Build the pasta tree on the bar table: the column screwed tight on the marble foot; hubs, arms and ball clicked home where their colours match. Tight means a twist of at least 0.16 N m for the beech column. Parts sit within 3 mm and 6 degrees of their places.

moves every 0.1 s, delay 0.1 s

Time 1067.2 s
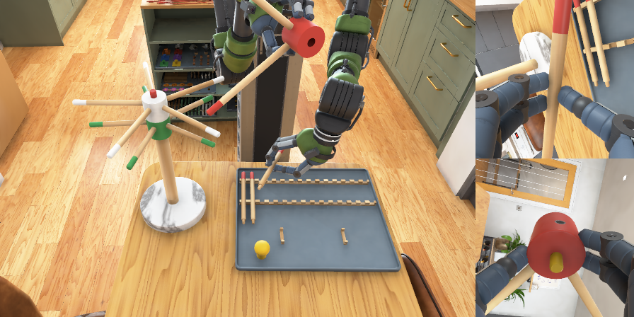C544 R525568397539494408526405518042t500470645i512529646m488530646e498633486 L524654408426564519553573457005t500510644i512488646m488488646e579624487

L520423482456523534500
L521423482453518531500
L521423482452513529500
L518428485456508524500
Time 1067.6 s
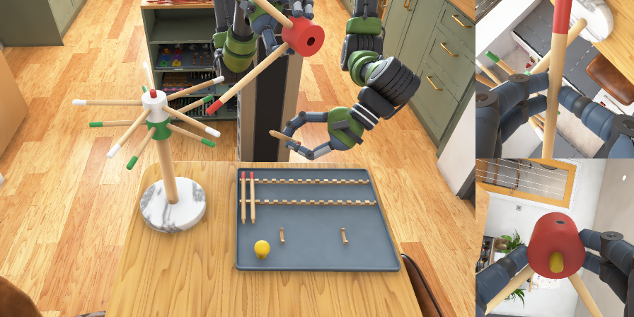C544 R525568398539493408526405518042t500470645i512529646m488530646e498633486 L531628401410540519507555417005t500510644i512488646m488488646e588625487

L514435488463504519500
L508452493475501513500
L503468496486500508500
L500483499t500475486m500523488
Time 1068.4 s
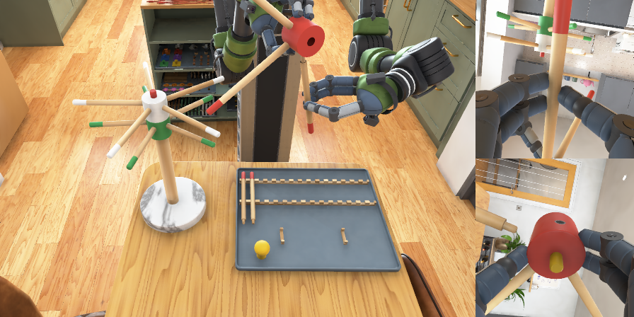C544 R525568397539494408526405518042t500470645i512529646m488530646e498633486 L536602395403522510492508401005t500511644i512488646m488488646e593625486

L499496502499500500500
L499493502499500499500
L498489501
L498488501
L497487501
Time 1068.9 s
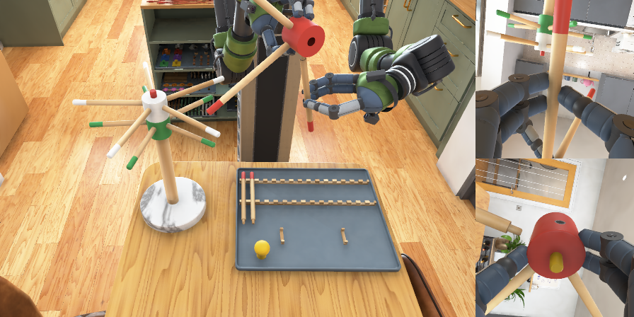C544 R525568398539494408526405518042t500470645i512529646m488530646e498633486 L536601395403523510492508401005t500511644i512488646m488488646e593624486

L497486501
R501503502 L496485501
R502506502 L497485501
R502507502 L497488501
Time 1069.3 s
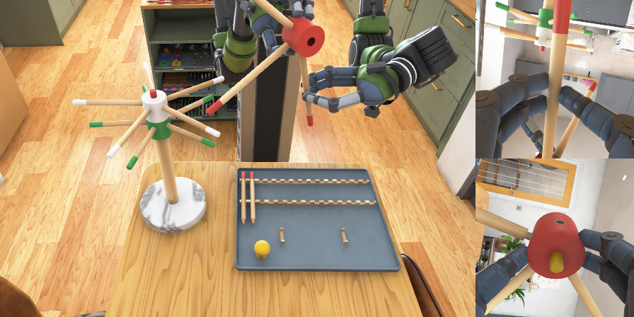C544 R525568397539494408526405518042t500470645i512529646m488530646e498633486 L535596395403523509492508401005t500511644i512488646m488488646e592623484

R502508502 L498489501
Rt500528489i500472491m500470490 L498490501t500476487i500525487m500524487
hold
Rt500525490i500469490m500468489 Lt500473484i500523488m500522489
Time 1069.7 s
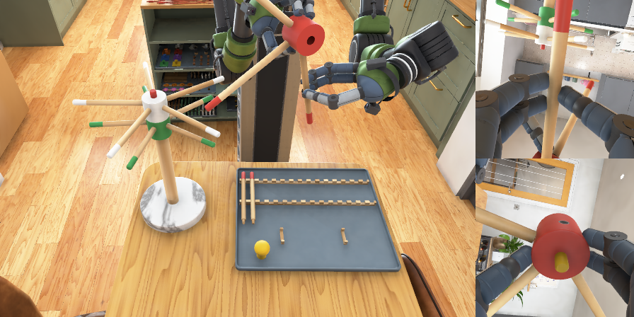C544 R525568398538492408526405519042t500474644i512533647m488533646e497634488 L534595395403524510492508401005t500511644i512488646m488488646e592622483

Rt500527488i500472491m500471492 L498493501
R501502502 L499497502
R500497501 L500501502
R500495501 L501503502
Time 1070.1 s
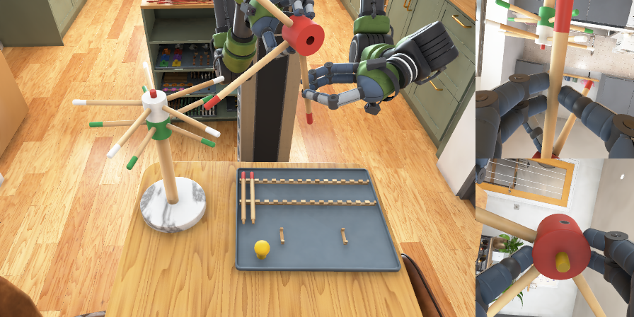C544 R525568398538492408526405519042t500474644i512533647m488534647e497634488 L534595395403524510492508401005t500511644i512488646m488488646e592622483

L501504501
R500497502 L501504501
hold
Ri500475493m500475493
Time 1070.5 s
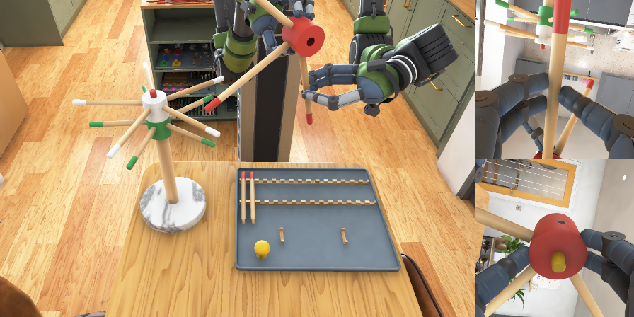C544 R525568397539493408526405518042t500471644i512530646m488531646e498633486 L535596395403523510492507401005t500510644i512488646m488488646e592623484

L501502502
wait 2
L501501501t500486493i500512495m500511495
R500499502 L500500501t500499500i500501500m500501500
L501500501t500502500i500499500m500499500
L502500502t500503500i500498500m500498500
L506499501i500498499m500498499
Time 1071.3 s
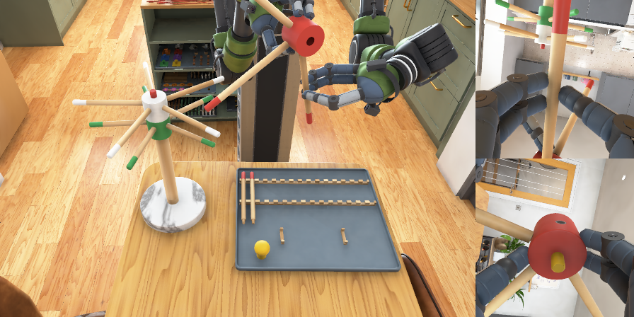C544 R525568397539493408526405518042t500471644i512530646m488531646e498633486 L535596395403523510492508401009t500512644i512486647m488486646e592623483

L511497501
L514497500
L517499501502499499500t500503501i500499500m500498500
L521509504507497497500t500499500i500502500m500501500
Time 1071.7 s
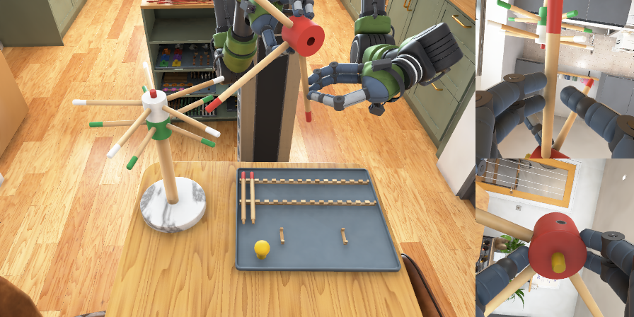C544 R525568398539493408526405518042t500471644i512530646m488531646e498633486 L537595395403523510492508401012t500514644i512484646m488484646e594622483

L526522508514494495500t500501501i500501501m500501501
R500499502498500504500 L526542515523491491500t500497499i500502499m500502500
R500499502496501510500 L521558520530487488500t500491497i500507498m500506498
R500499502491501519500 L509569524535484485500t500499500i500501500m500501500
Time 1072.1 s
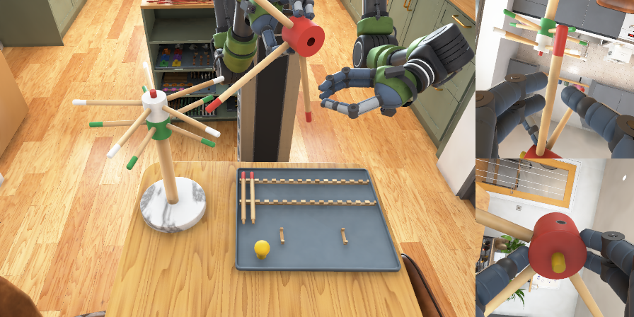C544 R525568397539493408527405518042t500471644i512530646m488531646e498633486 L545602396404527507498521402012t500514645i512485646m488485646e596624486

R500499501488502527500 L497574524537482483500t500497499i500503499m500503499
R499499501485503534500 L482575523537480481500t500506502i500497501m500498501
R499500501483503538500 L472574521535479480500t500505502i500497501m500498501
R499500501482503541500 L464572519531478478500
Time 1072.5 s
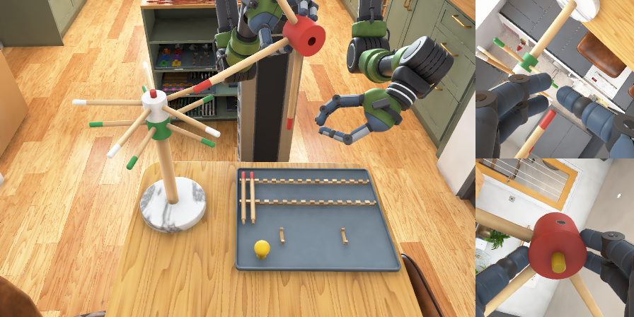C544 R525568397539493408551419528042t500471644i512530646m488531646e499635489 L546626403409541503523556420006t500511644i512489645m488488645e594630494

R499500502482503541500 L460571519528477476500
R500499502483504540500 L457570519525476473500
R500499502484504537500t500531488i500476493 L456569519522476471500
R500499502487503530500 L455569519520476468500
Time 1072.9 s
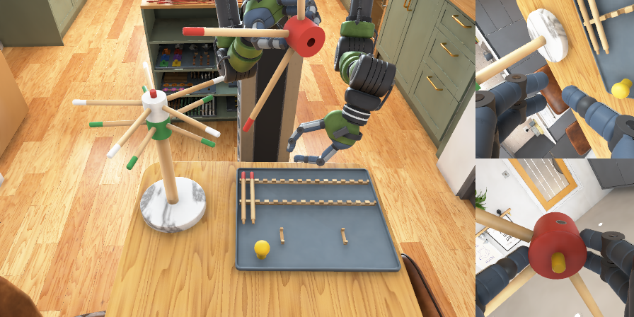C544 R525568397539494408582457538042t500471644i512530646m488531646e499638496 L534650409422563499556568453013t500515645i512486646m488486646e584632498

R500499502490502521500 L455568518517477466500
R500500502494501512500 L456565518514480465500
L460558518511483466500
L470545516507487472500
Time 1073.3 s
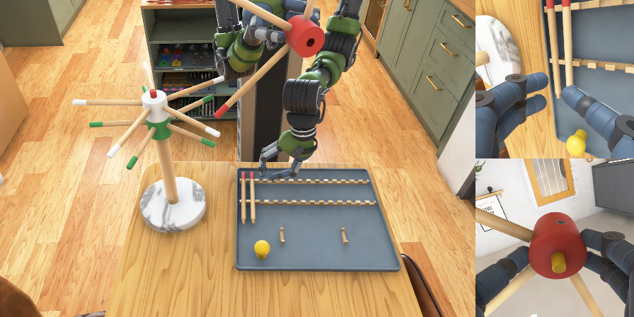C544 R525568398539494408591487539042t500471644i512530646m488531647e498639501 L520674415451587498586548485013t500515646i512486646m488486646e570627496

L480530514504491480500
L491516510502495488500
hold
hold
